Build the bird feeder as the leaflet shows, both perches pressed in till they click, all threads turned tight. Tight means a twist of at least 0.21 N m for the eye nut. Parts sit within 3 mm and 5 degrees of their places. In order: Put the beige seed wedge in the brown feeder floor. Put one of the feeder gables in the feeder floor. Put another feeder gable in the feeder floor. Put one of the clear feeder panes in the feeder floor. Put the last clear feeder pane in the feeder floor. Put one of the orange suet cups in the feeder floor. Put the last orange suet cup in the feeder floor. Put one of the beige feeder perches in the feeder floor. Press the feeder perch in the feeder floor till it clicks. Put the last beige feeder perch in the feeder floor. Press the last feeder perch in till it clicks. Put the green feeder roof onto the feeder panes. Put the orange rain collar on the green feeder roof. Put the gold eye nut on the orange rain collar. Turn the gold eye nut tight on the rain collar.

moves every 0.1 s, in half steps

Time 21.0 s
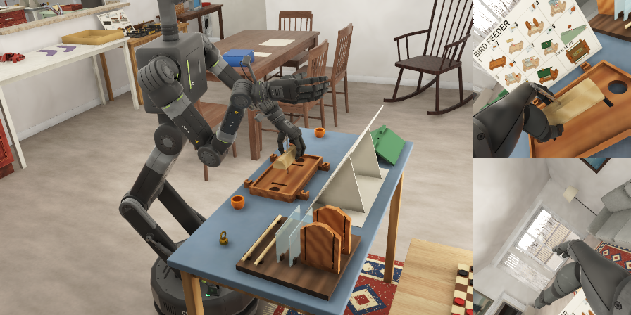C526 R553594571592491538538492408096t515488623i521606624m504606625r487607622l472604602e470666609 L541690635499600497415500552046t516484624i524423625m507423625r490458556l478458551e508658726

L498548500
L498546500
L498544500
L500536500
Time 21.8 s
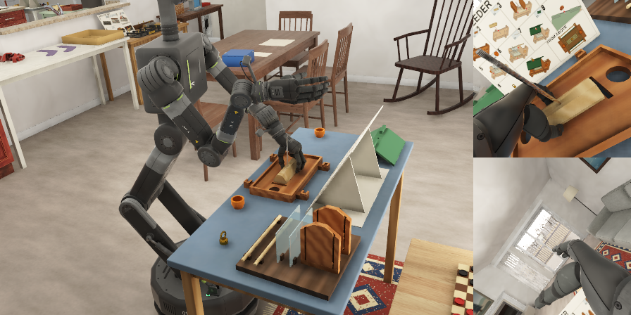C526 R553594571592491538538492408096t515488623i521606624m504606625r487607622l472604602e470666609 L541704635499600497415500552046t516485624i524423625m507423625r490458556l478458551e504662727

hold
hold
Lt501488498i499506499m500506499
Lt499500500i501500500m501500500r501500500
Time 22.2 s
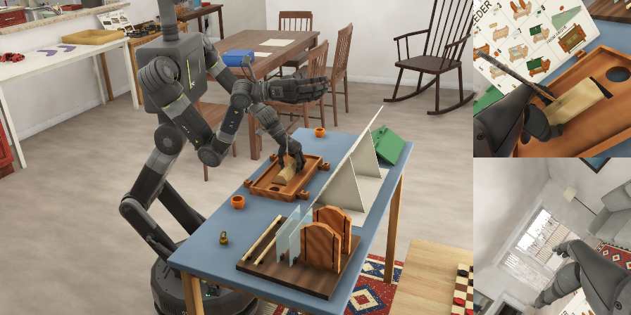C526 R553594571592491538538492408096t515488623i521606624m504606625r487607622l472604602e470666609 L541704635499600497415500552047t517485624i524423625m506424625r490457556l478458551e504662727

Lt499501500i500499500m500499500
Lt499501500i500498500m500498500
Lt500501500i500498500m500497500
Lt500502500i500497500m500497500
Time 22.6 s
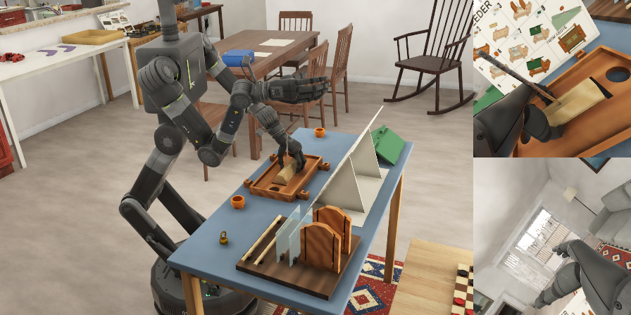C526 R553594571592491538538492408096t515488623i521606624m504606625r487607622l472604602e470666609 L541703635499600497415500552052t516488624i524420625m507421625r491457556l478458551e504662727

Lt499505500i500495500m500495500r500502503l500501503
Lt499503500r499501504
Lm500497500r500503505l501502506
Lr500501506
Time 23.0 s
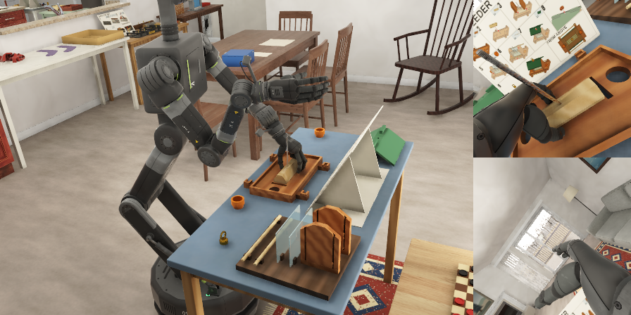C526 R553594571592491538538492408096t515488623i521606624m504606625r487607622l472604602e470666609 L541703635499600497415500552060t515491624i524416625m507416625r490460561l479460556e504662727

Ri501500500r500492501l500499501 Ll500500503
Ri502500500m501500500r500462496l502480507 Lr500499503l500500502
Ri502500500m502500500r502437471l505448498 Lr500500502l500500502
Rm502500500r502446450l507437471
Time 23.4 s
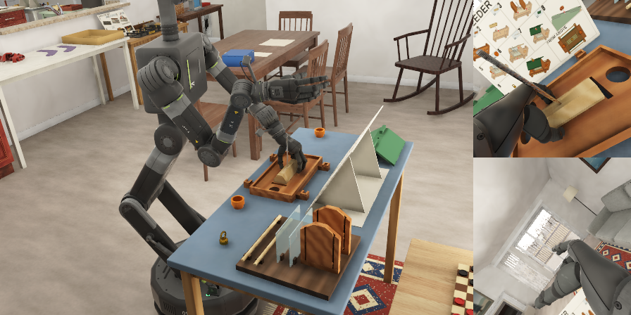C526 R553594571592491538538492408096t515488623i523605624m505606625r488553606l475566607e470666609 L541703635499600497415500552060t515491624i524416625m507416625r491460565l479460559e504662727

Rr502473451l505458452
Rr501495473l502486464
Rl500501482
Rr500501497l500501496
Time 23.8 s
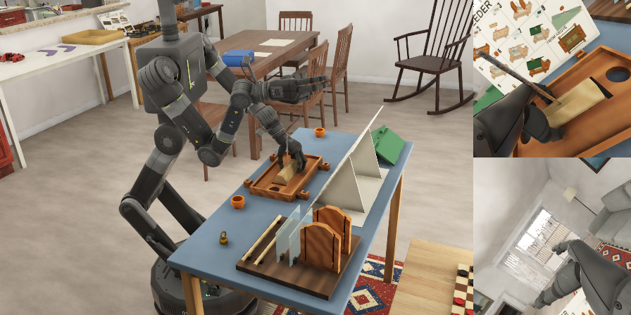C526 R553594571592491538538492408096t515488623i523606624m506606625r490540568l478538563e470666609 L541703635499600497415500552060t515491624i524416625m507416625r491460566l479460559e504662727

R498500499496498501500t500505501i501491501m500494500l501501496 L498488500
R498504492492496500500t500511501i501486501m500489500e481508463 L499472502
R498510484482494500500t500511501i500486500m500488500e463514429 L500454516498494499500
R499518478474492502500t500512500i500489500m500488500e443514396 L500444543492486500500
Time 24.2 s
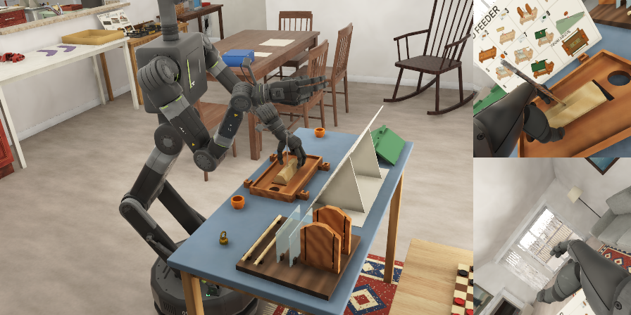C526 R553596570591495542541485410079t515499624i524590625m506595625r490540566l479539560e466667603 L541698637499600496413501550060t515491624i524416625m507416625r491460566l479460559e504661727

R497522472466488504500t500512500i500488500m500488500e433508382 L501442572485478499500
R495524472464486502500t500513500i500487500m500488500e432496389 L500452595480472501500
R496522474462486503500t500513500i500488500m500488500 L496466606478468501500
R496524476462488503500t500511500i500489500m500488500 L494478612476466502500e446492609
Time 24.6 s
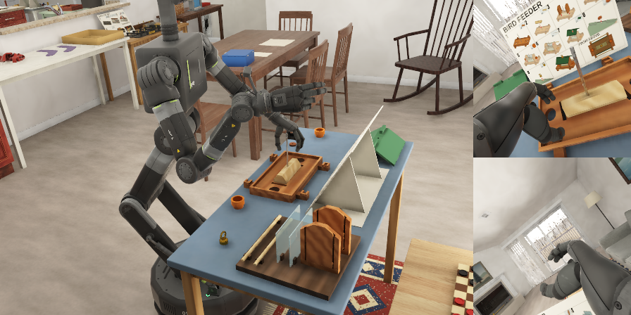C526 R553602564587509549549465420048t515514624i524575625m506580625r490540566l479539559e453667581 L542689655501598482405507532060t515491624i524416625m507416625r491460566l479460559e499661744

R498524474462486503500t500510500i500495500m500489500 L490486615475466500500e438482613
R498524474462486503500t500508500i500496500m500495500 L489490618477468499500
R498522474462486503500t500503500i500499500m500496500 L489488618480470501500
R498522476462488503500t500499500m500499500 L491482609482474500500
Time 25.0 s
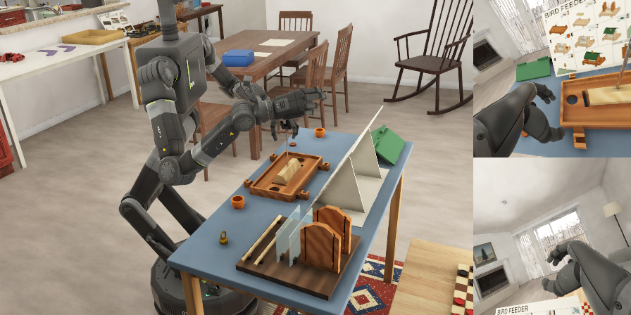C526 R552607559581524553557447437034t515522624i524571625m506571625r490540566l479539559e442661564 L540686677506594468401510509060t515491624i524416625m507416625r491460566l479460559e486656766

R498522476462486503500t500506499i499496499m500495499r500500499l500500499 L493480592486480501500
R501524477462486505500t500502500i500499500m500499500r501500500l500499500 L496482569492488500500
R500522475462486503500t500506499i500497500m500497499r500500499l500500499 L499486541496494501500
R501522477462486503500t500498500i500502500m500502500r500500501l500500501e495472472
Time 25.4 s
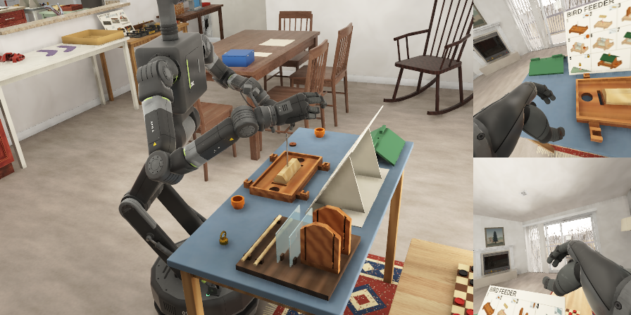C526 R552612555577538552562436455029t515525624i524569625m506569625r490540566l479539559e435651552 L539683688509593463401510501060t515491624i524416625m507416625r491460566l479460559e479647779

R501524477462486503500i500502500 L501498504500498500500
R501524479462486503500
R501522479460486503500
R501522479460486503500
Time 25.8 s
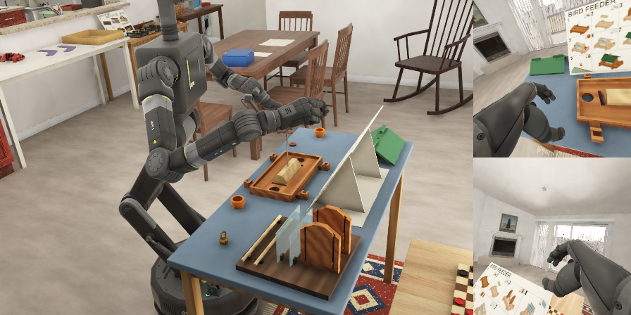C526 R552618550570554546567428482032t515523624i524570625m506571625r490540566l478539560e437648549 L539683689509593463401510500060t515491624i524416625m507416625r491460566l479460559e479647780

R501522477460488503500
R499526478462488503500
R499526478462486505500
R501526479462486505500
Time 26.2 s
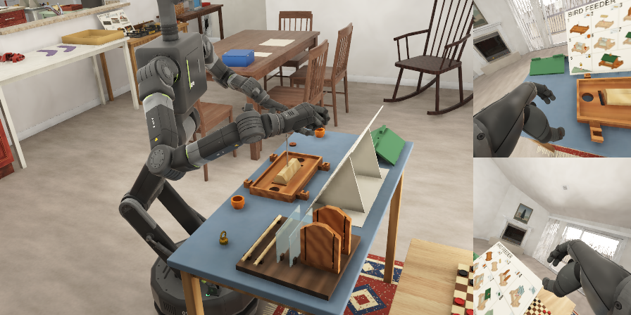C526 R551624545565567536570429508032t515523624i524570625m506571625r490540566l478539560e439644547 L539683689509593463401510500060t515491624i524416625m507416625r491460566l479460559e479647780

R501524479462486503500
R501526477462486503500
R499528478460486503500
R499528478460488503500
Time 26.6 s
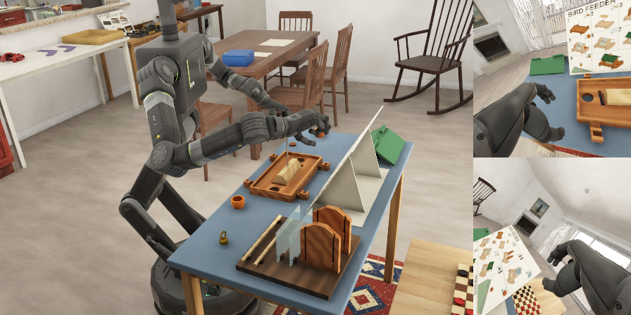C526 R551630540560577523569436532032t515523624i524570625m506571625r490540566l478539560e442640545 L539683689509593463401510500060t515491624i524416625m507416625r491460566l479460559e479647780

R501530477462488503500
R500530475462486505500
R500532473462486505500
R500534473462488503500
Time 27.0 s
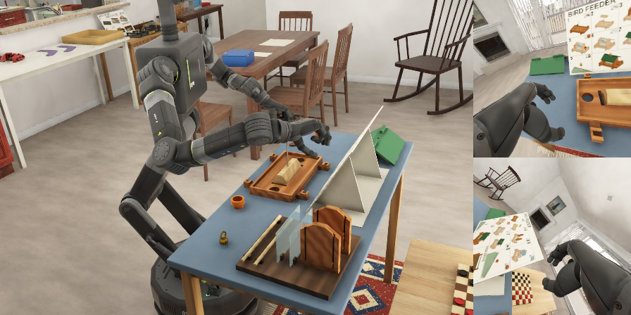C526 R551636534556582507567449554032t515523624i524570625m506571625r490540566l478539560e444637543 L539683689509593463401510500060t515491624i524416625m507416625r491460566l479460559e479647780

R500536473462488503500
R499538471462486503500
R501540469460486505500
R500544467460486505500
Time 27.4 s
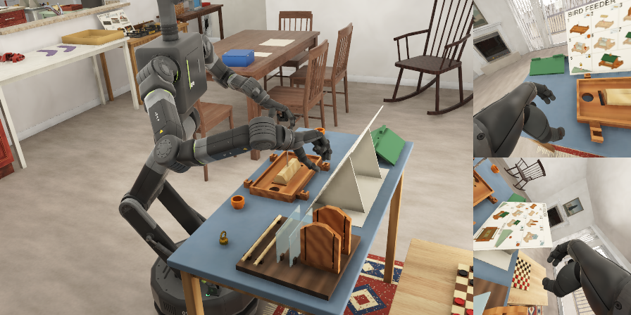C526 R551645527554583490563468571032t515523624i524570625m506571625r490540566l478539560e446635543 L539683689509593463401510500060t515491624i524416625m507416625r491460566l479460559e479647780

R499546463462486503500
R501552461462486503500
R502558458462488503500
R504564456464488502500
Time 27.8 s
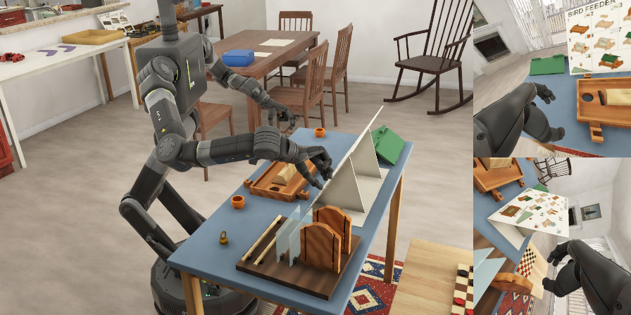C526 R551655518554580474556489582032t515523624i524570625m506571625r490540566l478539560e448634543 L539683689509593463401510500060t515491624i524416625m507416625r491460566l479460559e479647780

R503560460470490503500
R505550470478492503500
R505532485488496501500
R503514495
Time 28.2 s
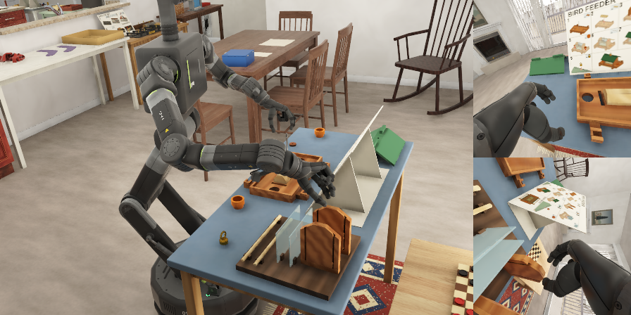C526 R552664513554577467552500585032t515523624i524570625m506571625r490540566l478539560e450635544 L539683689509593463401510500060t515491624i524416625m507416625r491460566l479460559e479647780

hold
hold
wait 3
R500496502 L502500501
hold
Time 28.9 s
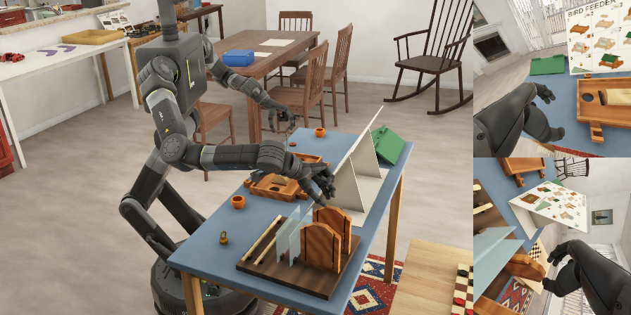C526 R552664513555577467552500585032t515523624i524570625m506571625r490540566l478539560e450635544 L540683689509593463401510500060t515491624i524416625m507416625r491460566l479460559e479647780

hold
R499496502
hold
hold
R503512497
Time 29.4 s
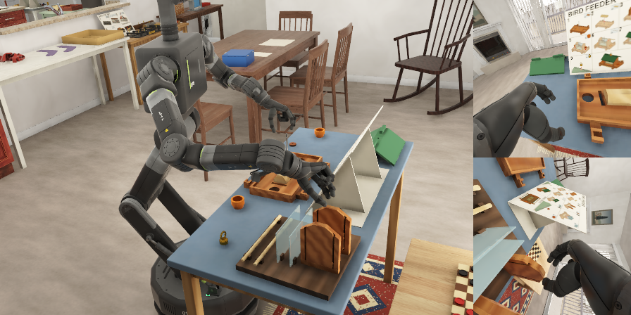C526 R552664513555577467552500585032t515523624i524570625m506571625r490540566l478539560e450635544 L540683689509593463401510500060t515491624i524416625m507416625r491460566l479460559e479647780

R507526494
R511538493
R513540493t500502500i500498500m500498500
R511534495t500504500i500496500m500496500
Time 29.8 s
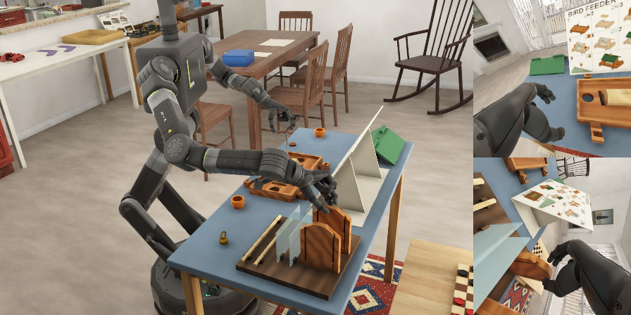C526 R554671511555577467552500585032t515523624i524570625m506570625r490540566l478539560e453636546 L540683689509593463401510500060t515491624i524416625m507416625r491460566l479460559e479647780

R507524496i500496500
R504512499t500504500i500496500m500496500
Ri500496500m500496500
Rt500503500i500496500m500496500
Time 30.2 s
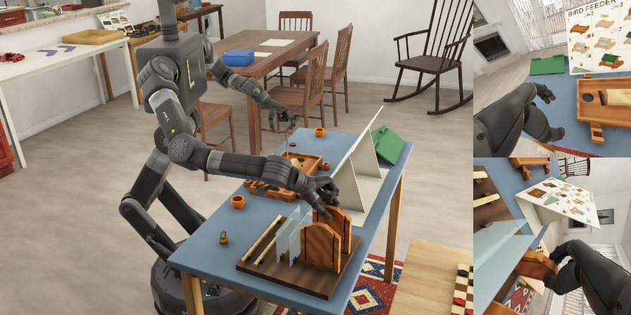C526 R555674511555577467552500585022t515528624i524565625m506565625r490540566l478539560e455637547 L540683689509593463400510500060t515491624i524416625m507416625r491460566l479460559e479647780

Rt500503500i500496500m500496500
Rt500503500i500496500m500496500
Rt500503500i500496500m500496500
Rt500503500i500495500m500496500
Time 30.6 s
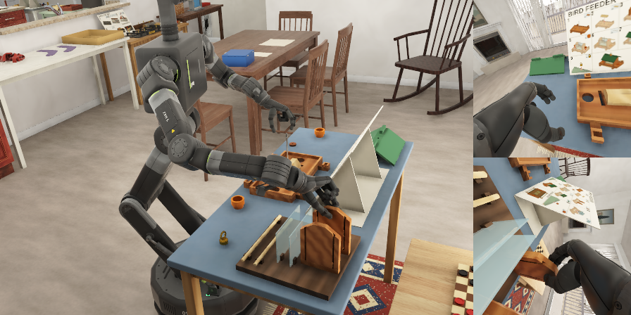C526 R555674511555577467552500585014t515531624i524560625m506560625r490540566l478539560e455637547 L540683689509593463401510500060t515491624i524416625m507416625r491460566l479460559e479647780

Rt500499500i500499500m500495500
Rt500505499i500498499m500498499r500500499l501500499
Rt501515495i499494497m500495497r500500497l501500497
Rt502525491i498490496m500492495
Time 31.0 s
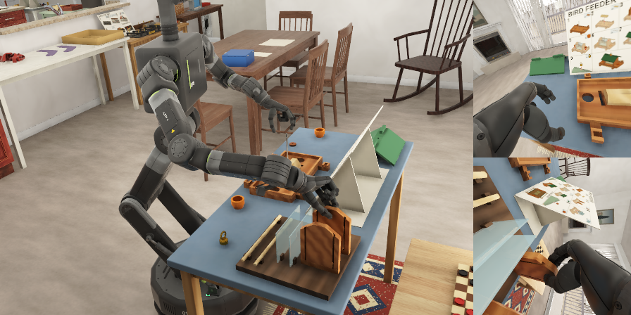C526 R555674510555577467552500585012t515531624i524559625m506559625r490540565l479539559e455637547 L540683689509593463401510500060t515491624i524416625m507416625r491460566l479460559e479647780

R500490502t502525491i498489496m499490495r500500497l501500497
R500476502i498488496m499489495r500500497l501500497
R498456500
R498440500r500500497l500500498
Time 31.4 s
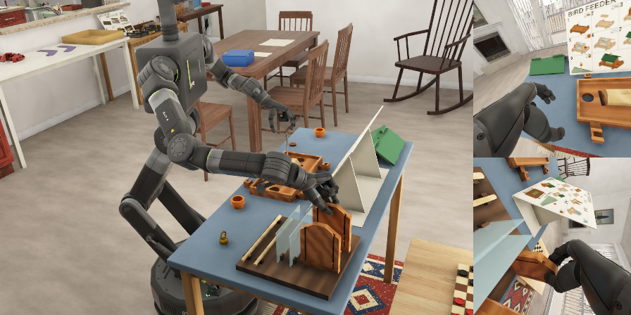C526 R555671510555577467552500585010t515533624i524559625m506559625r490540561l479539555e455636546 L540683689509593463400510500060t515491624i524416625m507416625r491460566l479460559e479647780

R498422500r500500497l500500498
R498404500
R496388501r500501497l500501498
R495378505e501452477
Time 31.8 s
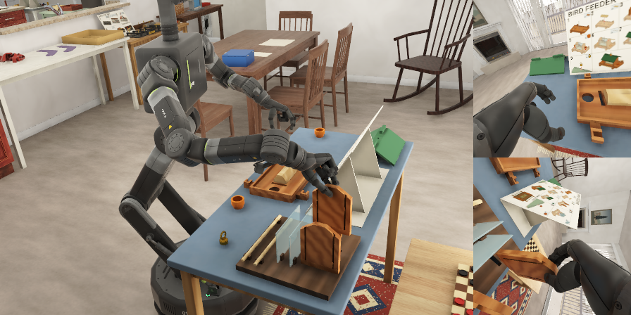C526 R555653510555577467552500585010t515533624i524559625m506559625r490540558l479540553e455630543 L540683689509593463400510500060t515491624i524416625m507416625r491460566l479460559e479647780

R493380514
R492384527
R495394548r499501499l500501499
R498408570
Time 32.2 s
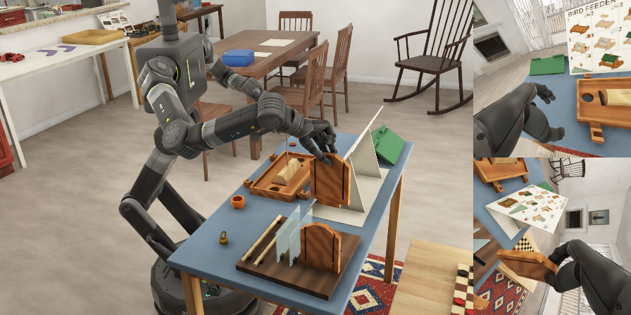C526 R554634513555577466552500585010t515533624i524559625m506559625r490541557l479540552e455622539 L540683689509593463401510500060t515491624i524416625m507416625r491460566l479460559e479647780

R503428592500498500500
R505446608t503523491r500502499l500501499
R507464616
R506476620
